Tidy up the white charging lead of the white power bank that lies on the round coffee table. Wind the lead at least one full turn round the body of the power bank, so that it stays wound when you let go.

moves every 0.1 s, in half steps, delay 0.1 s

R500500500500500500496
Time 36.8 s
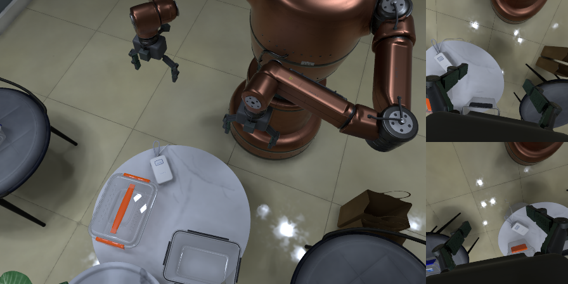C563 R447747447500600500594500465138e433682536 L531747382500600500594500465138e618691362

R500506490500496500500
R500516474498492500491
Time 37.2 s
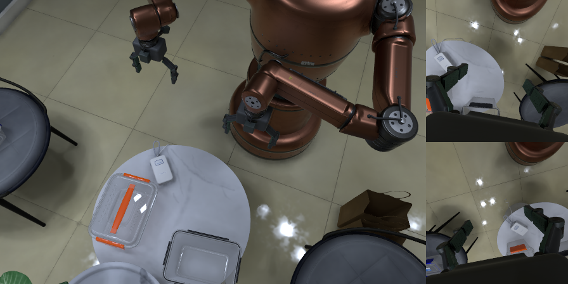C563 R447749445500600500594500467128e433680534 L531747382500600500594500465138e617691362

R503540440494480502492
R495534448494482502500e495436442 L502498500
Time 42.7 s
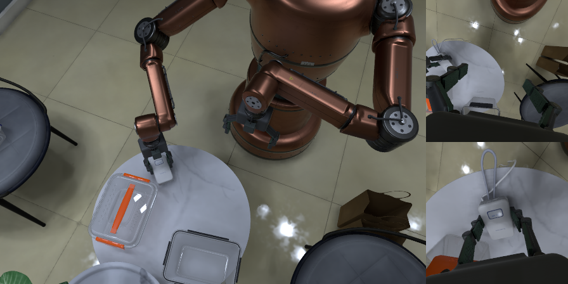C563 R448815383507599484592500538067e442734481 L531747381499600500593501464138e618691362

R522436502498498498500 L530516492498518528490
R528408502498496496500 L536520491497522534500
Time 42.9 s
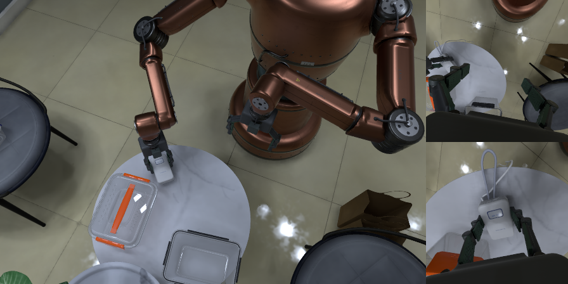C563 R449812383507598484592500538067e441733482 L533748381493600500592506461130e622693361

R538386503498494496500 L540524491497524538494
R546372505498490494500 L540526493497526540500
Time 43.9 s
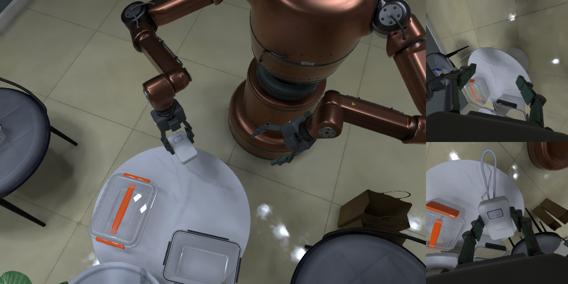C563 R474764385520596483583493555067e434717481 L547759378444582509557546432106e671710372

R610364512498478486500 L528530498497526540495
R612362512498478486500 L526530498493526540500
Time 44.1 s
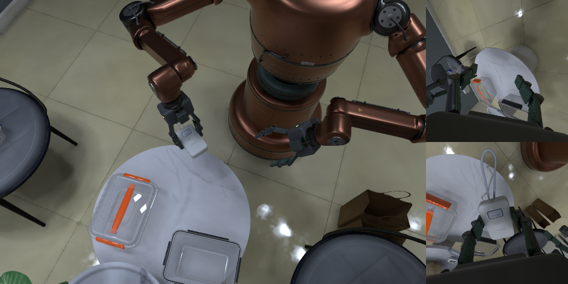C563 R482753386524596483580490560067e433714478 L549761378436576513546551428101e679712377

R610364512498478484500 L524528498489524540500
R610362512498476484500 L520528500483522540500
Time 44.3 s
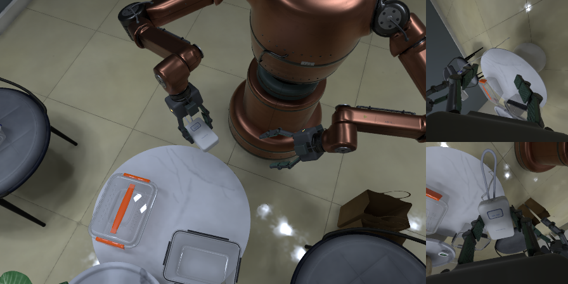C563 R491742387528595484576488564067e433711474 L551764378429568517535555424099e685712381

R608364512500476484500 L520528500481520540500
R610362512500476484500 L518530502479520540500
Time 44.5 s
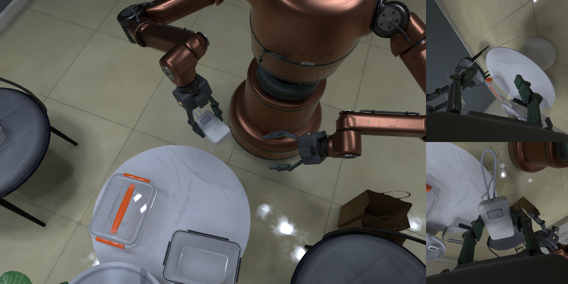C563 R499732388533593486571485569067e434708468 L553766378423561519524555420099e690713384

R610362512500478486500 L518530500477520540497
R610362512500478484500e525422418 L514530502475520538500e520532532
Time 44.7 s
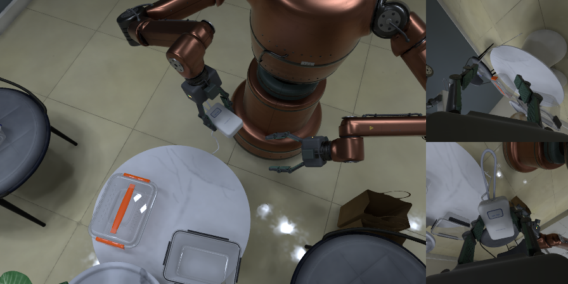C563 R508721389538592488566482573067e436704462 L554769378418553520513552416099e693714387

R608362512500478484500e527412422 L512530502475520538496e513554540
R602362510502478486500e533412424 L510530504475520538500e505576550
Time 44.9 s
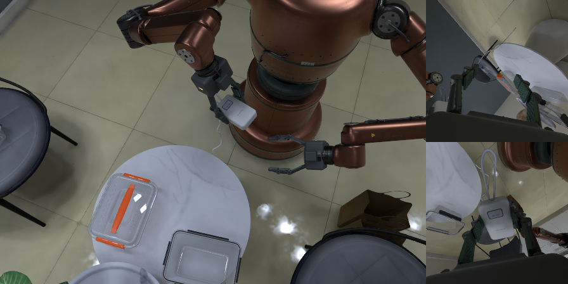C563 R517711389541591491561480577067e438699454 L555771378414545522503548412095e695717390

R596362509502478486500e543422421 L510530506477520540500e499596562
R588364511502478488500 L510530508477520540500e489606566
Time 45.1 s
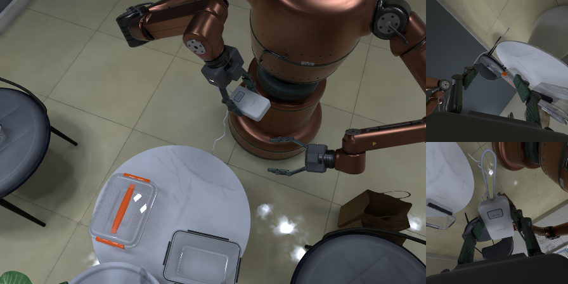C563 R525700390545589494555477580067e440691449 L556774378411538524494542409094e695722393

R580366511502478488500e549424431 L508530508477520540500
R570368511500480490500e543404449 L508530508475520540500
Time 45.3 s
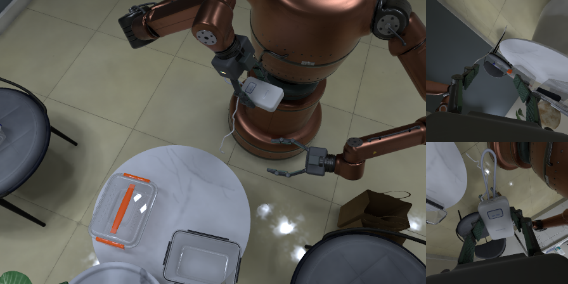C563 R532689391548588497549475583067e444685442 L557776379408529527484535408094e695730399

R562368511500480490500e541398461 L506530508475520540497
R554374509500482492500 L506532510475520538500
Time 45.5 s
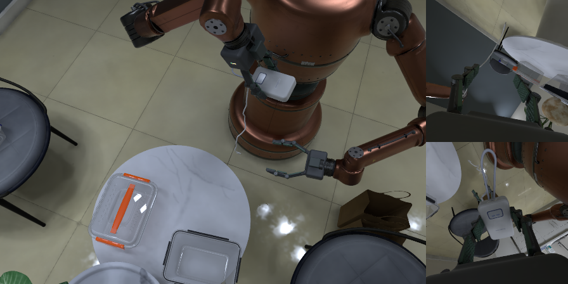C563 R537679392551586501544474586067e448679437 L557779380407521530476527407094e693739404

R546384509502486492500 L504532510477520538497
R536402507502488494500 L502528510479518534500
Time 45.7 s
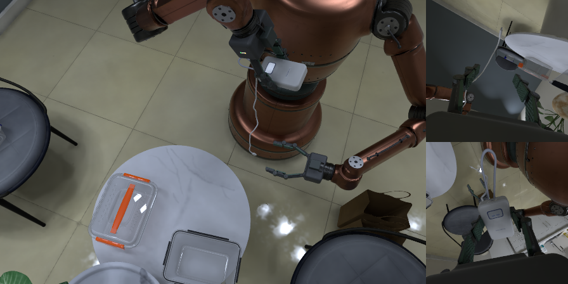C563 R542669392552585503539473588067e451670434 L558781380407513534468518407091e689746408

R530418506500490496500 L500524510484516530500
R520440504 L500518508486512524500
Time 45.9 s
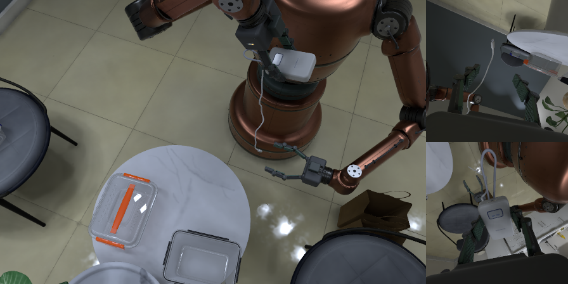C563 R544661393553584506536471589067e455665431 L558784381408506538462509408091e685751411

R514458504500496498500 L500514506490510518500
R508478502500498498500
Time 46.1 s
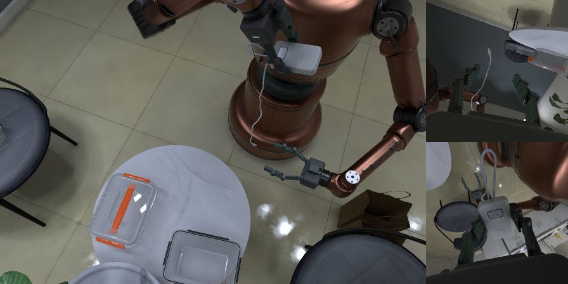C563 R546656393554584507534471590067e458661429 L558785382409502541459503409091e681755412

L498504502
hold
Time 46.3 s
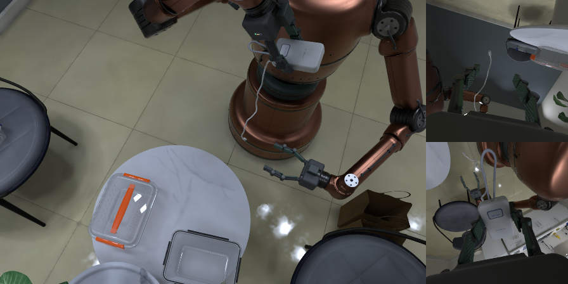C563 R547655393554584507533471590067e459660428 L558786382410500543457500410091e678756412

hold
hold
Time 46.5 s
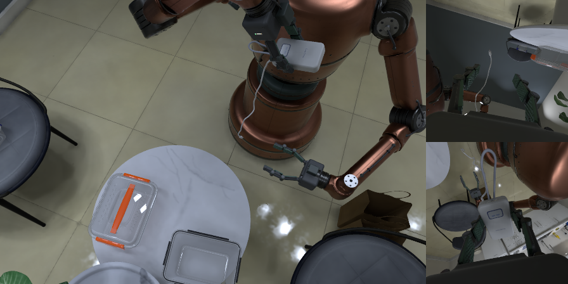C563 R547655393554584507533471590067e459660428 L558786382410500543457500410091e678757412

hold
hold
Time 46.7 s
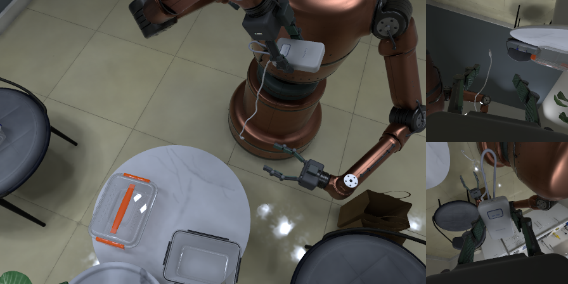C563 R547655393554584507533471590067e459660428 L558786382410500543457500410091e678757412

hold
hold
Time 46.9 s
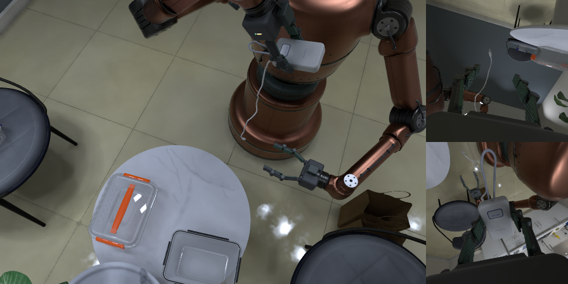C563 R547655393554584507533471590067e459660428 L558786382410500543457500410091e678757412

hold
hold
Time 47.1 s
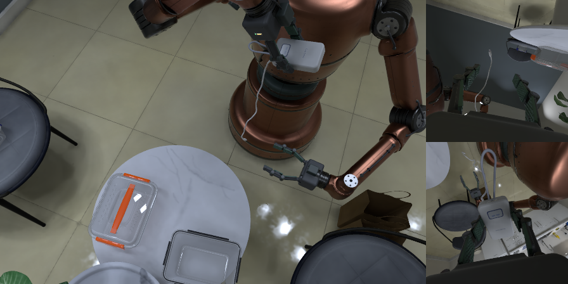C563 R547655393554584507533471590067e459660428 L558786382410500543457500410091e678757412

hold
hold
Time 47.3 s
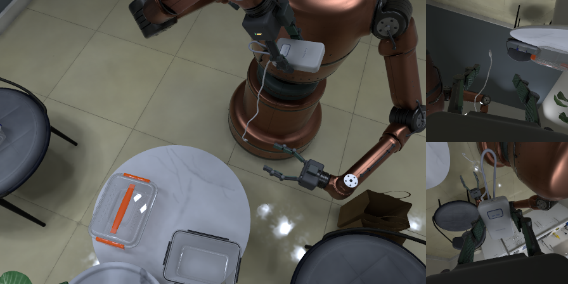C563 R547655393554584507533471590067e459660428 L558786382410500543457500410091e678757412

hold
hold
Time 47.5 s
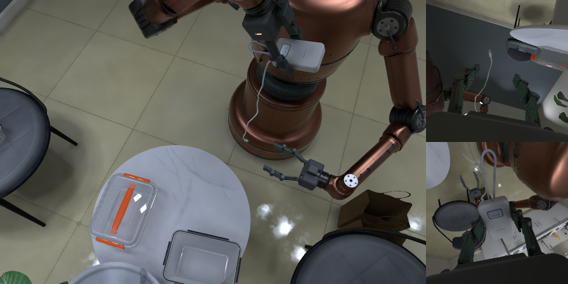C563 R547655393554584507533471590067e459660428 L558786382410500543457500410091e678757412

hold
hold
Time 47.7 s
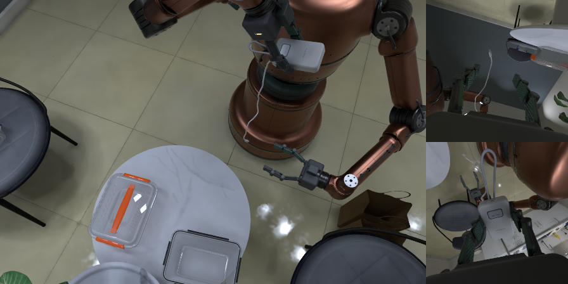C563 R547655393554584507533471590067e459660428 L558786382410500543457500410091e678757412

hold
hold
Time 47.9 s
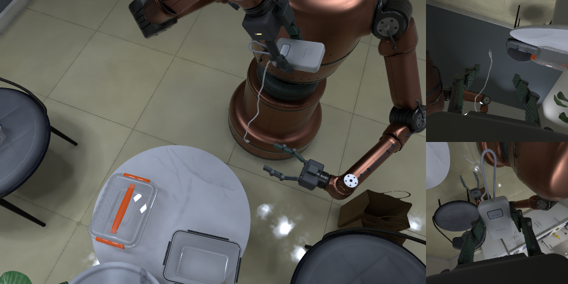C563 R547655393554584507533471590067e459660428 L558786382410500543457500410091e678757412

hold
hold
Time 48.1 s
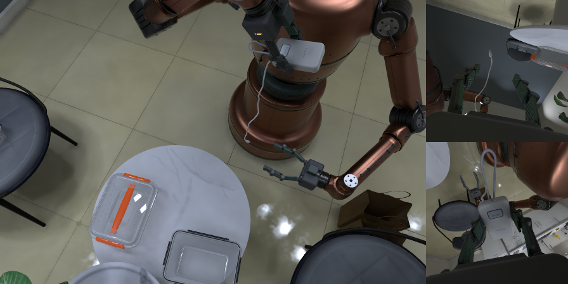C563 R547655393554584507533471590067e459660428 L558786382410500543457500410091e678757412

hold
hold
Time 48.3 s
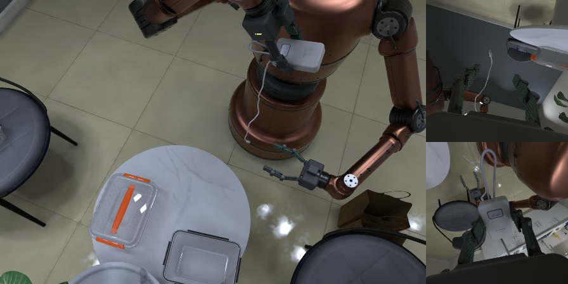C563 R547655393554584507533471590067e459660428 L558786382410500543457500410091e678757412

hold
hold
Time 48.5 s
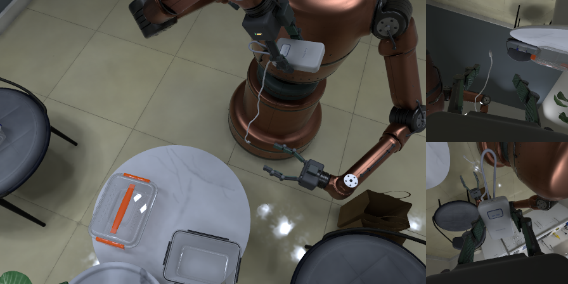C563 R547655393554584507533471590067e459660428 L558786382410500543457500410091e678757412

hold
hold
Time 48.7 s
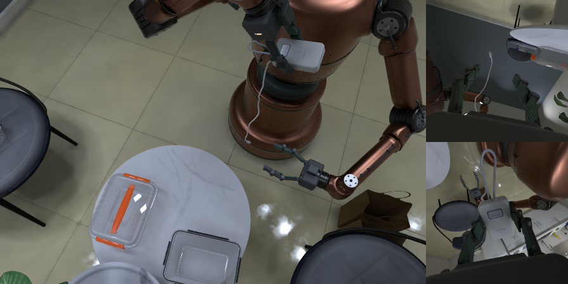C563 R547655393554584507533471590067e459660428 L558786382410500543457500410091e678757412

hold
L500498502500500500493
L490498510502500498500
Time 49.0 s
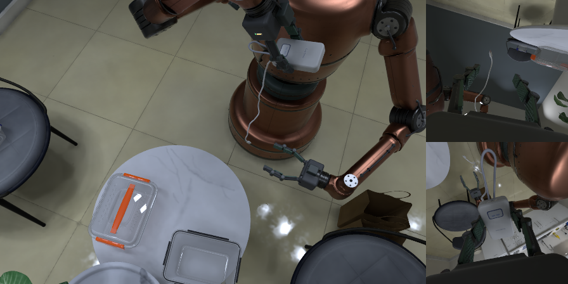C563 R547655393554584507533471590067e459660428 L558786382410500543457500410091e678757412

L478498522504500498481
L461496537506500496500
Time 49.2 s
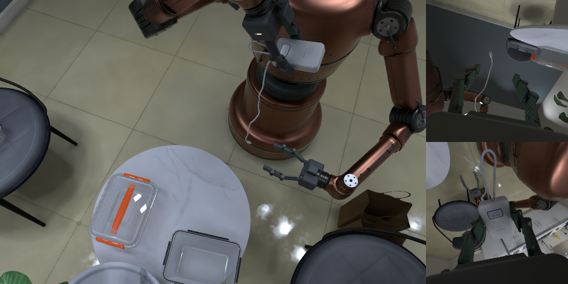C563 R547655393554584507533471590067e459660428 L558786382410500543457500410086e678757412

L447496549508500496476e492510506
L433494557510500494500e486512504
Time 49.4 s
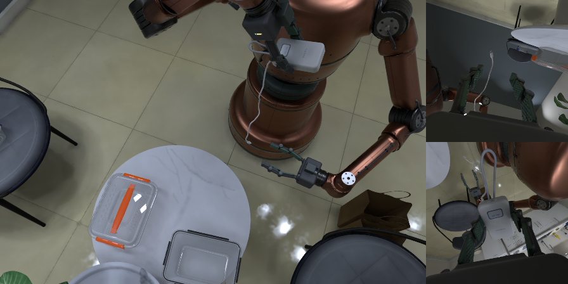C563 R547655393554584507533471590067e459660428 L555786384410500543457502410071e678757413

L425494561510500496475e478514502
L423494555
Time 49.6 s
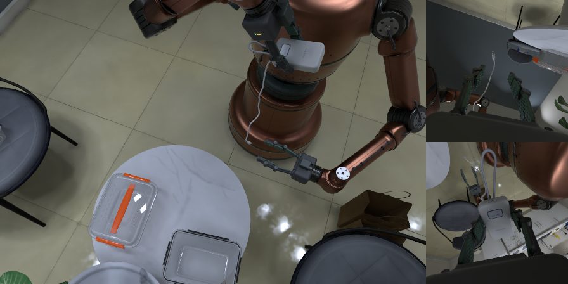C563 R547655393554584507533471590067e459660428 L550786389410500543457505410060e677758413

L429496545504500498484
L441498533
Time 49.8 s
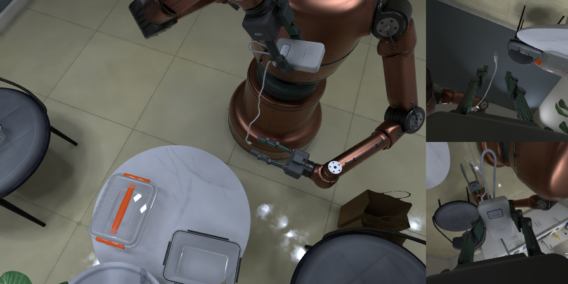C563 R547655393554584507533471590067e459660428 L544785394410500543457508410043e674760413

L456500523
L474500514
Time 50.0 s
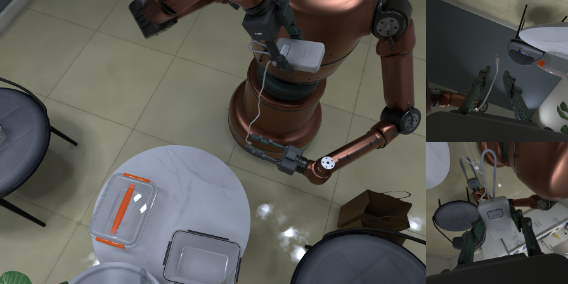C563 R547655393554584507533471590067e459660428 L539785396410500543457509410036e671761413

L486500508
hold
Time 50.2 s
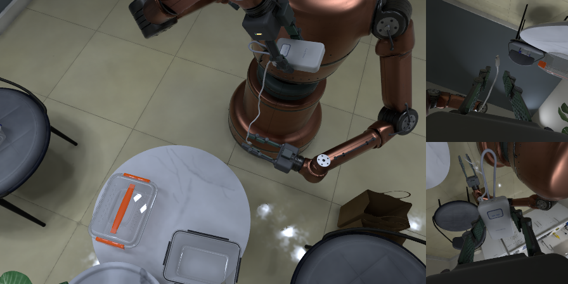C563 R547655393554584507533471590067e459660428 L536785398410500543457509410036e670762413

L500498502498498500464
hold
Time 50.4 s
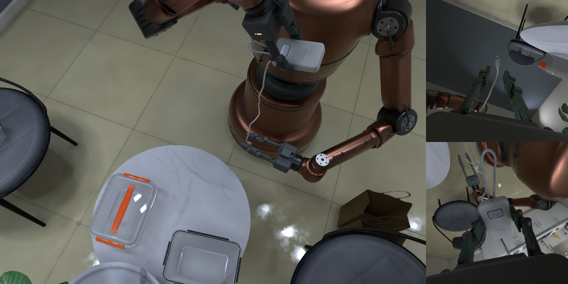C563 R547655393554584507533471590067e459660428 L535785398410500543457509410036e669762413

hold
L500500500500500500500
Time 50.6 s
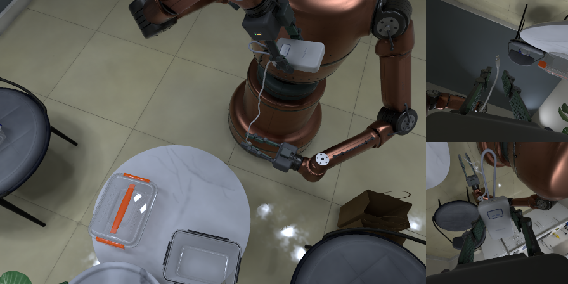C563 R547655393554584507533471590067e459660428 L535785398410500543457508410027e670762413

hold
hold
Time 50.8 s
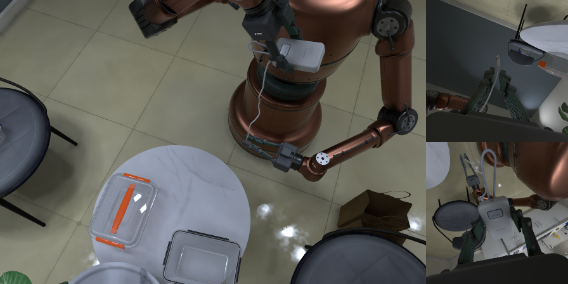C563 R547655393554584507533471590067e459660428 L535785398410500543457508410010e670762413

hold
hold
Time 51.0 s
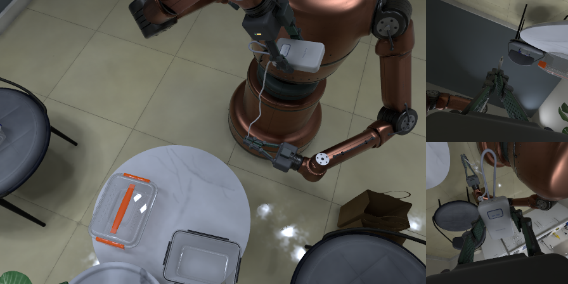C563 R547655393554584507533471590067e459660428 L535785398410500543457508410003e670762413

hold
hold
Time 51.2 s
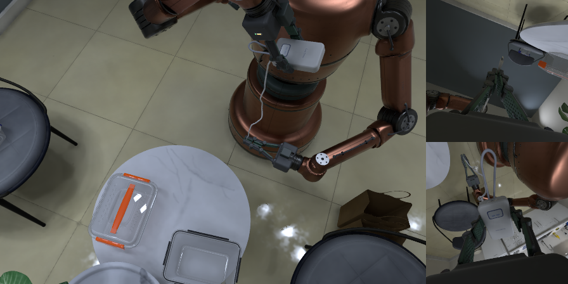C563 R547655393554584507533471590067e459660428 L535785398410500543457508410002e670762413

hold
hold
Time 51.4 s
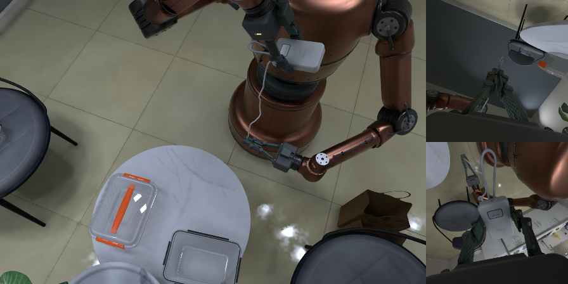C563 R547655393554584507533471590067e459660428 L535785398410500543457508410002e670762413

hold
hold
